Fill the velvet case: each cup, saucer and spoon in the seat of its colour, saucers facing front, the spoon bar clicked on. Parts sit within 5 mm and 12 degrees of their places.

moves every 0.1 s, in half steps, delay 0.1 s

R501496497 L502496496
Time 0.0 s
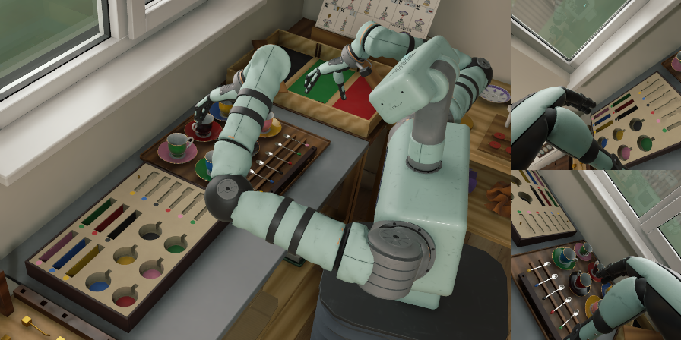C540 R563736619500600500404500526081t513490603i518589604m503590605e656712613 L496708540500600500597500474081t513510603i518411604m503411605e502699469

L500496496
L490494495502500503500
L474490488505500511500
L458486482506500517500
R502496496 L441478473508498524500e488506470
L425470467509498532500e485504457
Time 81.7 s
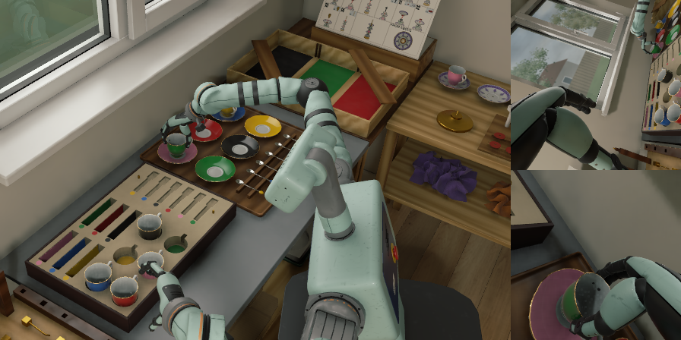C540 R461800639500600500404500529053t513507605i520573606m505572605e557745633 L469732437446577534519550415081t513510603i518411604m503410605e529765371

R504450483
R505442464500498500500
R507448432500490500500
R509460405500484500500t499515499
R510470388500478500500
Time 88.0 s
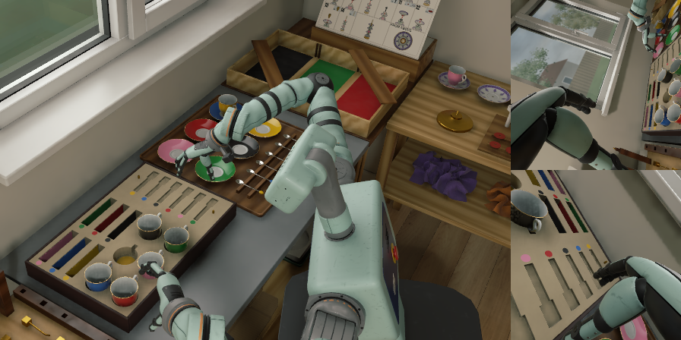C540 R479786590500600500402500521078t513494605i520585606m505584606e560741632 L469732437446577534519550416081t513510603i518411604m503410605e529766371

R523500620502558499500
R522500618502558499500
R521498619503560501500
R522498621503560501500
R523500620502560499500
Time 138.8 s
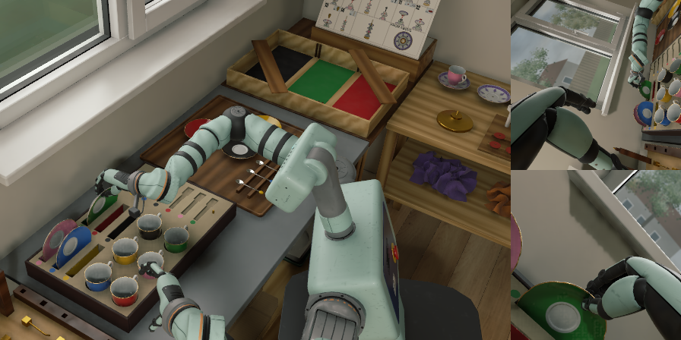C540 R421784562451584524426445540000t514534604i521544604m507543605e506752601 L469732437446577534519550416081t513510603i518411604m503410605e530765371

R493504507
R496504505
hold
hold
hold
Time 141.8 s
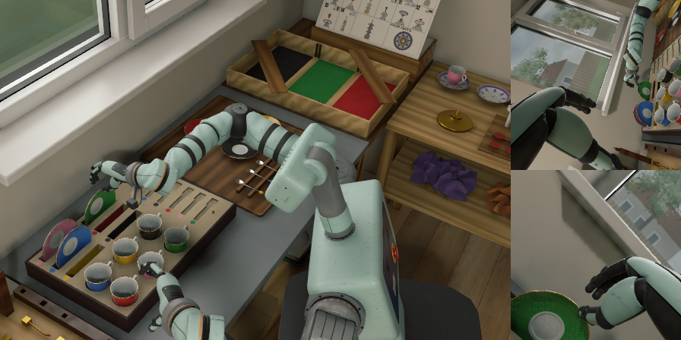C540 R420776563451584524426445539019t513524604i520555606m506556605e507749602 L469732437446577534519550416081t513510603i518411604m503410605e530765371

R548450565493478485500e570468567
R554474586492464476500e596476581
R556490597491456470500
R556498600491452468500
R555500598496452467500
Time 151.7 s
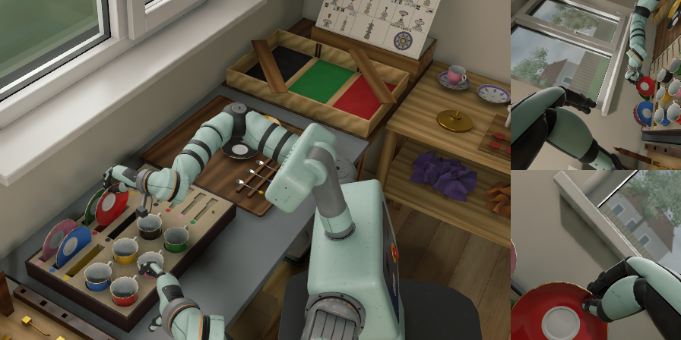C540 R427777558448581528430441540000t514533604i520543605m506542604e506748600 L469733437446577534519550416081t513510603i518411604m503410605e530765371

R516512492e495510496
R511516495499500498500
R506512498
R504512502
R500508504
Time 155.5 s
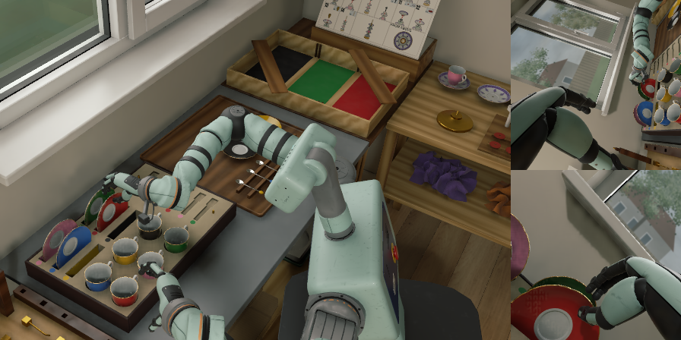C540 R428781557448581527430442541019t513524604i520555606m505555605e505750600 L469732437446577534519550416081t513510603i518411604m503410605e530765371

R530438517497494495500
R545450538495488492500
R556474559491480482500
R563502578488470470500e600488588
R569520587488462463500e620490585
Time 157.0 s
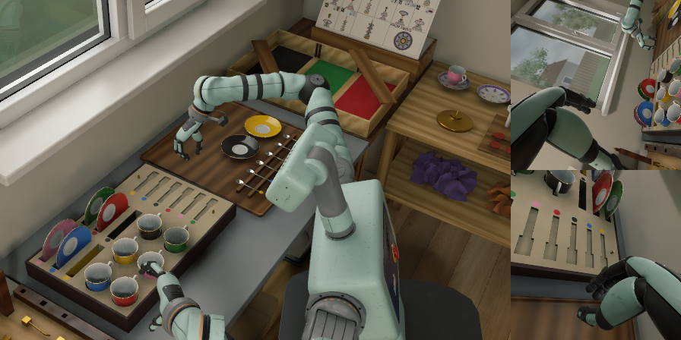C540 R476789613524597510412526461020t513523604i520556606m505555605e558742632 L469732437446577534519550416081t513510603i518411604m503410605e530765371

R570538581522458463500
R572536580520464468500
R567534576517474478500
R556530562510484486500
R539526544
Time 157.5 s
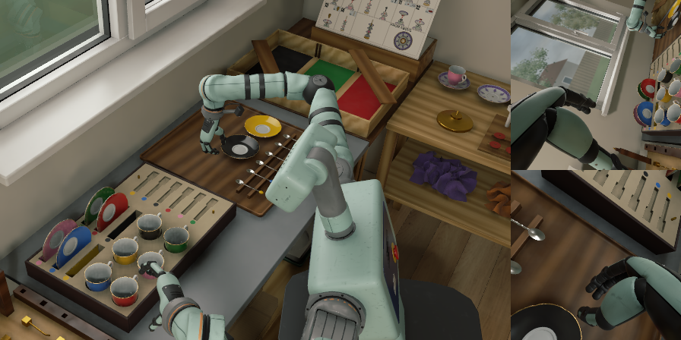C540 R494798635540584536438554443020t513523604i520556606m505555605e561743633 L469732437446577534519550416081t513510603i518411604m503410605e530765371

R522516524503498498500
hold
hold
hold
hold
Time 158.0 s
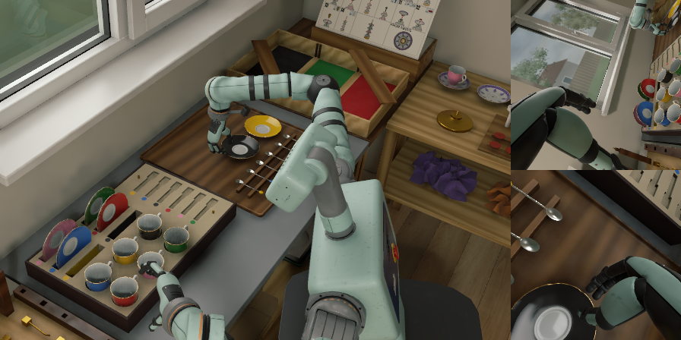C540 R498801640541583539440556443020t513523604i520556606m505555605e564743633 L469732437446577534519550415081t513510603i518411604m503410605e530765371

hold
R501498497
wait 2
R502498499
R502510499
R504524500
R507526503
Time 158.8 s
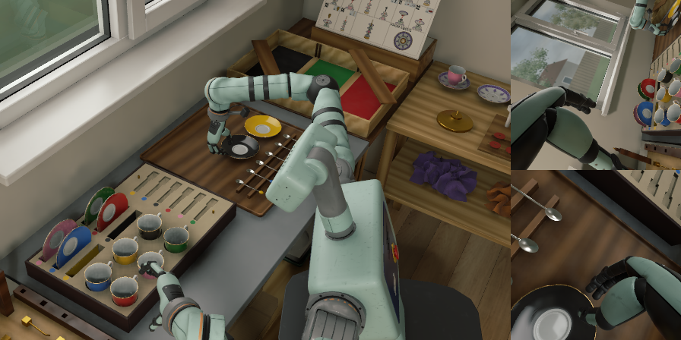C540 R498803640541583538440556443020t513523604i520556606m505555605e564743633 L469732437446577534519550415081t513510603i518411604m503410605e530765371

R510522505
R513514509
R513508509t500502501i500496500m500497500
R508504505t500504501i500494500m500495500
R502502499t500505500i500494500m500495500
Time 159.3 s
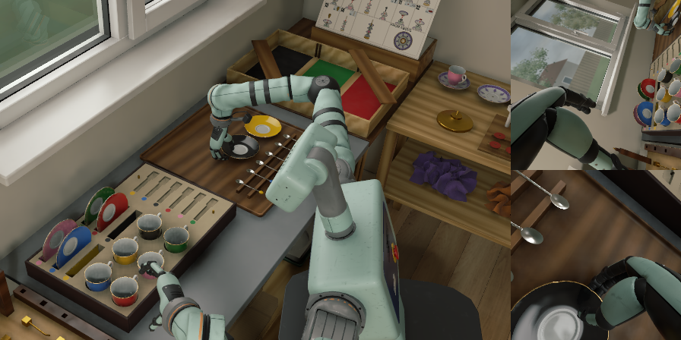C540 R500809641541583539440556443019t513523604i520555606m505555605e565743633 L469732437446577534519550415081t513510603i518411604m503410605e530765371

R498502497t500506500i500494500m500495500
R498502497t500506500i500494500m500495500
Rt500505500i500494500m500495500
R501500497t500506499i500494499m500495500
Rt500505500m500495500
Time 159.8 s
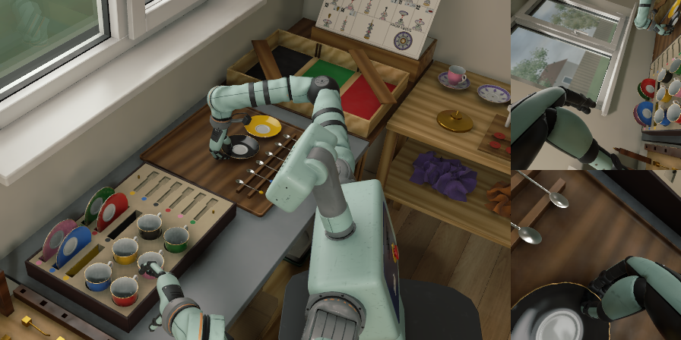C540 R499810641541583538440556443003t513531605i520546606m505546605e565744633 L469732437446577534519550416081t513510603i518411604m503410605e530765371

Rt501510497i499495498m500497498
Rt502519492i498492497m499494496
Rt503526487i497489495m499491494
Rt503524488m499491494
Rt503524489i495487495m499489494
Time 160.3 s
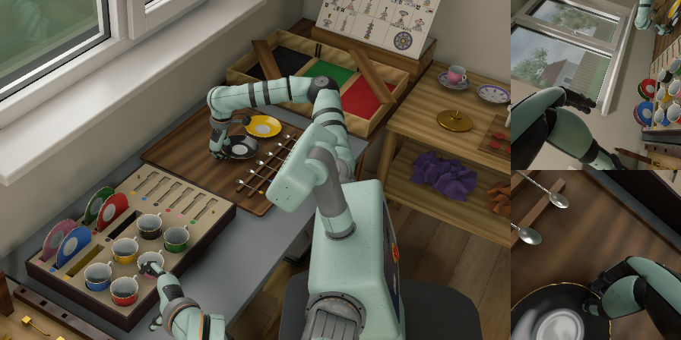C540 R499810641541583539440556443000t513533604i521543606m506544605e564744633 L469732437446577534519550415081t513510603i518411604m503410605e530765371

R500496500
R500482500i496487494
R502466499
R502456499
R501452497
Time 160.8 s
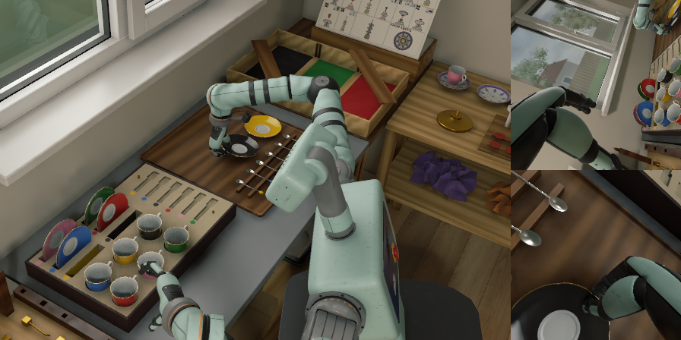C540 R499806641541583539440556443000t512532605i515542605m507542604e565743633 L469732437446577534519550415081t513510603i518411604m503410605e530765371

R496444490498502501500
R488436481498504501500t502526488m498493496
R473432465494508506500
R463432448490516511500
R451442434486526518500
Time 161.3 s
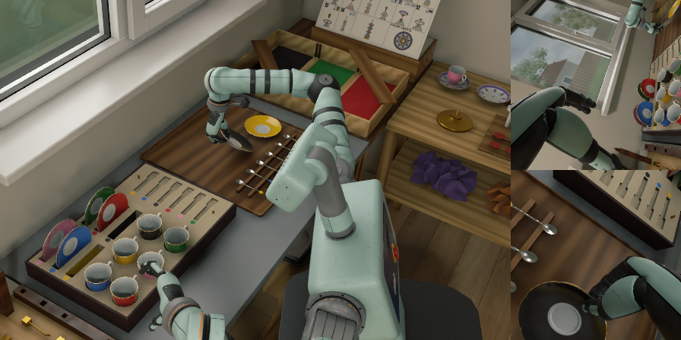C540 R496791636540585535437553444000t513532605i515542605m506541604e564742632 L469732437446577534519550415081t513510603i518411604m503410605e530765371

R445454424482534528500
R443462420481538533500
R444466419480540536500
R443468417483540537500t501525488i502487495
R443468417487540539500
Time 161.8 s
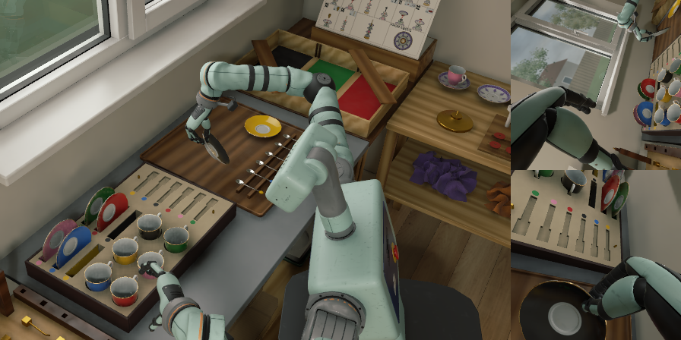C540 R480779615524597510411526462000t513533605i515542605m505542604e561741632 L469732437446577534519550415081t513510603i518411604m503410605e530765371

R443468417490540540500e483494496
R445468416492540540500e471494495
R444468415498538542500e452498492
R443470413499538540500t501525488i502486494
R445470412502540541500
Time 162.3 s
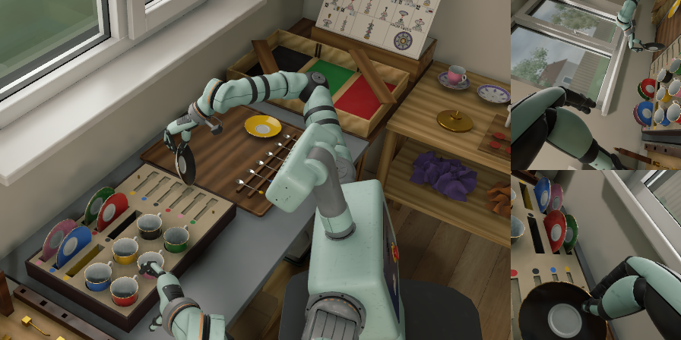C540 R463771592490599500401490497000t512533605i514542605m505541603e555740631 L469732437446577534519550415081t513510603i518411604m503410605e530765371

R445472412505540542500
R444470410508538542500t500525487i500490495m499491495
R444472410511538540500t500525488i500491496
R441476410513536536500i499493497e372494406
R443488413513530532500i499495498m497490494e387496396
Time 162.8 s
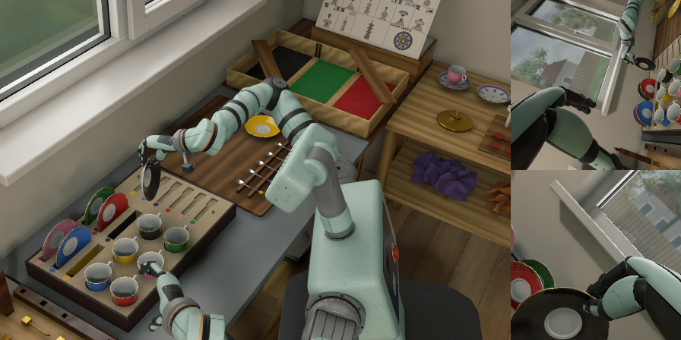C540 R447764568457589514416455531000t511533605i520541605m507543604e526739618 L469732437446577534519550415081t513510603i518411604m503410605e530765371

R456510431511520521500
R472534452507512512500
R487538475504506507500
R497534492502502503500
R502520499
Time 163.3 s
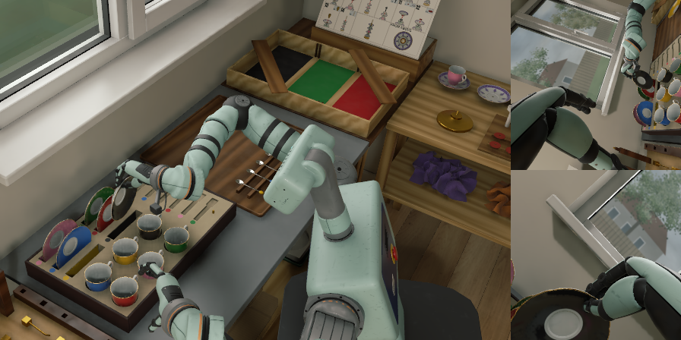C540 R435768552446579529432439540000t511533604i521541605m507543604e506742598 L469733437446577534519550416081t513510603i518411604m503410605e529765371

Rt503525488m497488493
hold
hold
Rm499489494
hold
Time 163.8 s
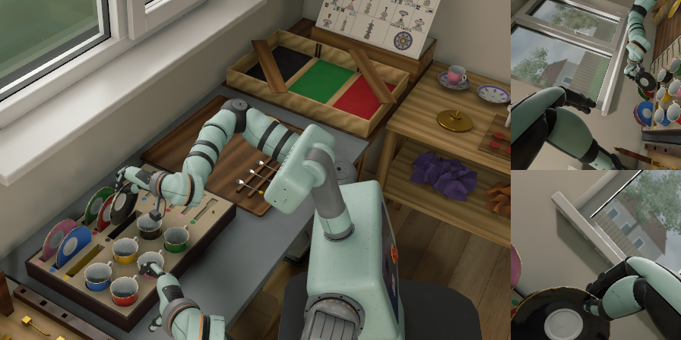C540 R435771552446579530432438540000t511533604i521542605m505543604e505743598 L469732437446577534519550416081t513510603i518411604m503410605e529766371

R505496504
Ri497493497
hold
hold
R498508501499504498500i497491496
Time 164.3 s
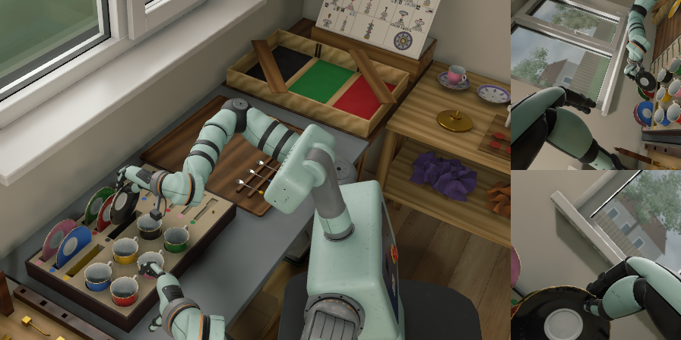C540 R435771552446579530432438540000t511534604i521543606m504543604e505743598 L469732437446577534519550416081t513510603i518411604m503410605e529766371

R494520502497506495500
R497524499
R508522497
R517520494
R521518492
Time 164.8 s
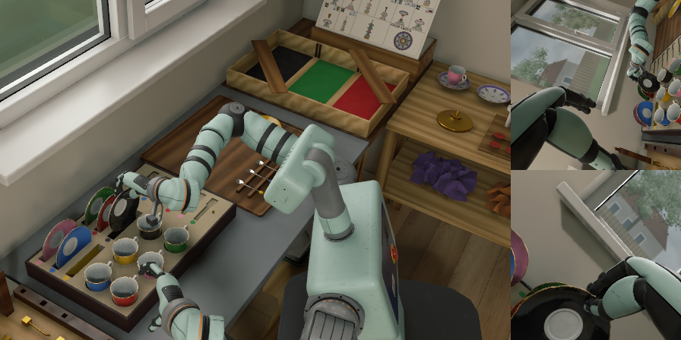C540 R435776552449580530432440543000t511534604i520542605m504543604e504746597 L469733437446577534519550416081t513510603i518411604m503410605e529766371

R518514491
R516512492
R511514495t504524489
R507514500e498506497
R504512502e498506497
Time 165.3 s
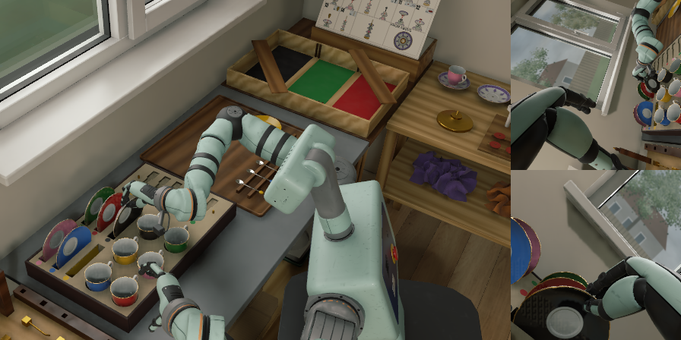C540 R439781549448580530432440542000t511534604i520542605m504543604e503748596 L469732437446577534519550416081t513510603i518411604m503410605e529766371

R501508502e497506495
R496508505
R491506508
R491504508i497490496
R493502507
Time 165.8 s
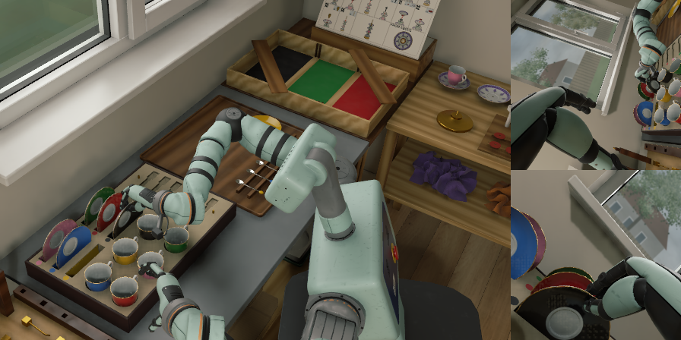C540 R437785550448580530432440542000t511534604i520543605m504543604e503749596 L469732437446577534519550416081t513510603i518411604m503410605e530765371

R496502505
hold
hold
R501498502
Ri496489495m501488493
hold
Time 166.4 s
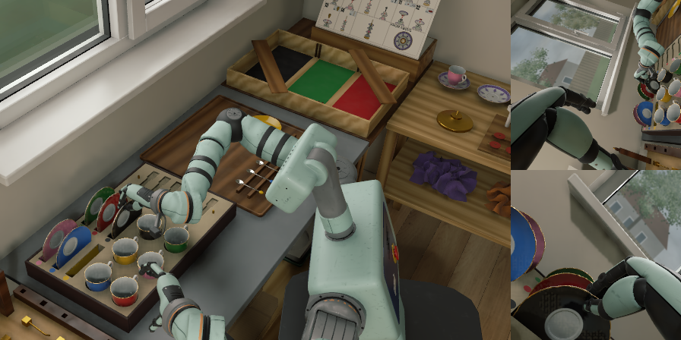C540 R436785551449580530432440542000t511534604i521542606m503543604e503749596 L469733437446577534519550416081t513510603i518411604m503410605e530765371

hold
Rt503515494i498493497m501492495
Rt501503499i500499499m501499499
Rt500499500i500501500m500501500
Rt500499500i500502500m500502500
Rt500498500i500502500m500502500
Rt500498500i500502500m500502500
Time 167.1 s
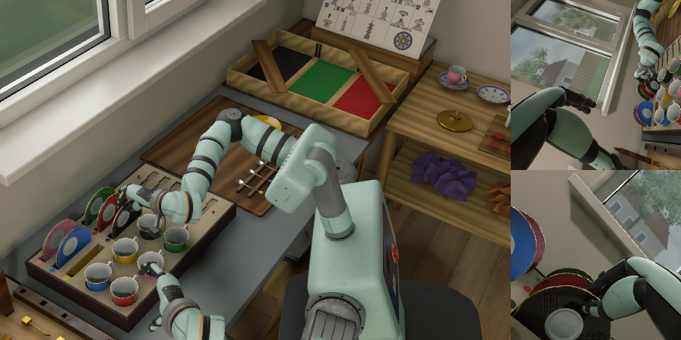C540 R436785551449580530432440542000t511532605i520544606m503545604e503749596 L469732437446577534519550416081t513510603i518411604m503410605e530765371

Rt501493500i500510500m500508501
Rt501492500i500510500m501509501
Rt501494500m502506501
Rm502503500
Rt501500500
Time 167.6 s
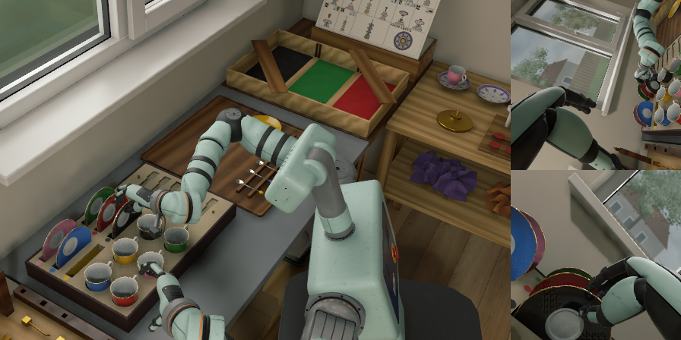C540 R436785551449580530432440542017t512524605i520554605m504554605e503749596 L469732437446577534519550416081t513510603i518411604m503410605e530765371

hold
R504492500
R507478500
R510460501t500499500m500501500
R514444503
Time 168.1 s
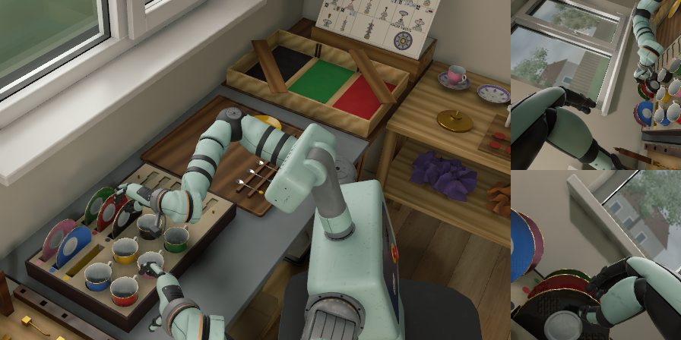C540 R436783551448580530432440542018t513524605i520555605m505555605e503749596 L469733437446577534519550416081t513510603i518411604m503410605e530765371

R524436511499498498500
R536440531497494495500
R550460556494486490500
R559488579489476483500
R566508593490468476500e625498608
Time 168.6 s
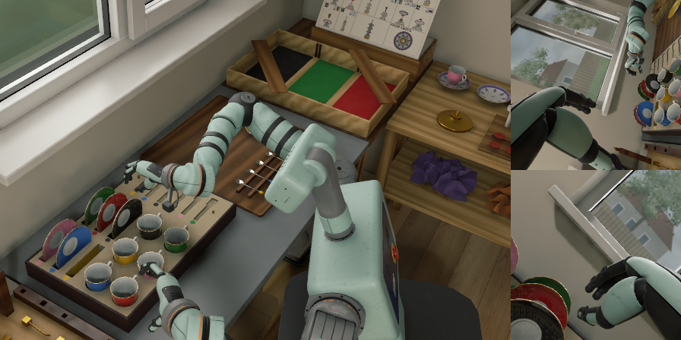C540 R444769557450583525427444540020t512523605i520555605m505555605e512741607 L469733436446577534519550416081t513510603i518411604m503410605e530765371

R568520601490462469500
R568524601490456466500
R568526601492454465500
R567524602495454463500
R566524601498454463500
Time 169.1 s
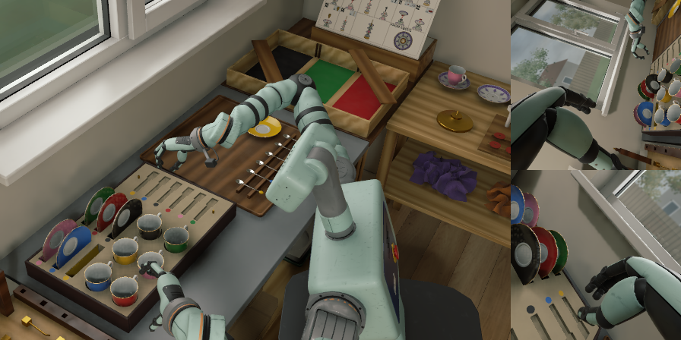C540 R462776583471596503405471512020t512523605i520555605m505555605e552741630 L469732437446577534519550416081t513510603i518411604m503410605e530765371

R566524601499456465500
R565524599502456466500
R565526599506454465500
R566528598511454465500
R568528597514454465500
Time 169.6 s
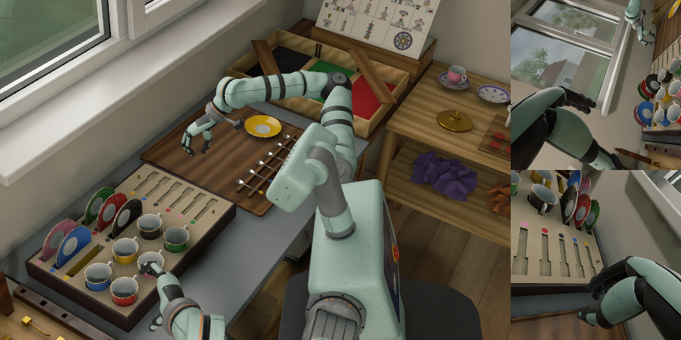C540 R480783610503600501405503470020t512523605i520555605m505555605e573739632 L469732437446577534519550416081t513510603i518411604m503410605e530765371

R567528595516456466500
R567528595520456468500
R569530594523454469500
R570530593525456472500
R571530595526460477500
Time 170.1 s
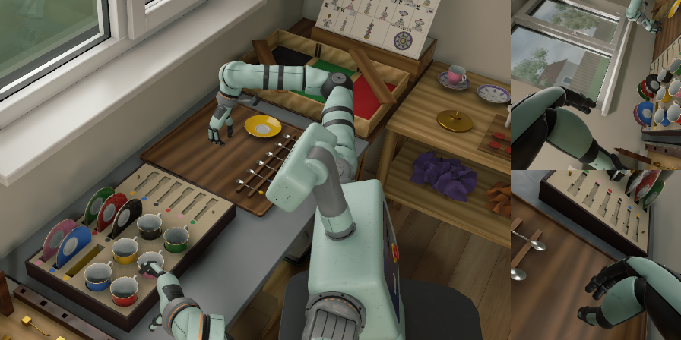C540 R499791637526593524431535437020t512523605i520555605m505555605e573739632 L469732437446577534519550416081t513510603i518411604m503410605e530765371

R570528593522466482500
R566526586515476486500e510508501
R556526574511486491500
R540522553507494496500
R525514532505498497500
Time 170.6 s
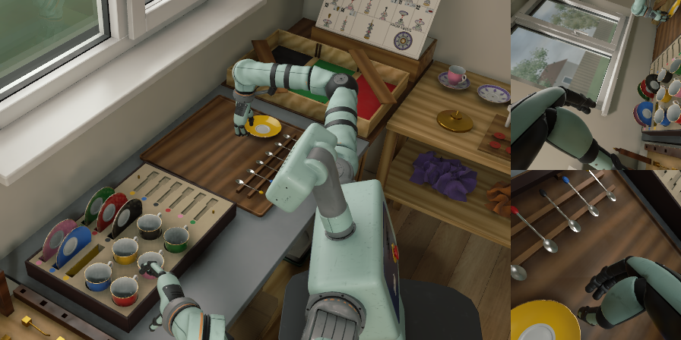C540 R516799662529584546455554429020t512523605i520555605m505555605e577740631 L469732437446577534519550415081t513510603i518411604m503410605e530765371

R513506513
hold
hold
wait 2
R499498498
R498498497
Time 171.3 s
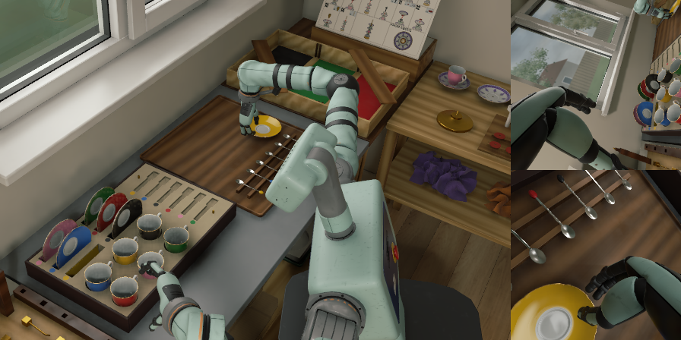C540 R519801666530583548457556430020t512523605i520555605m505555605e578740631 L469732437446577534519550415081t513510603i518411604m503410605e530765371

R501496497
hold
hold
R503510498
R504524500
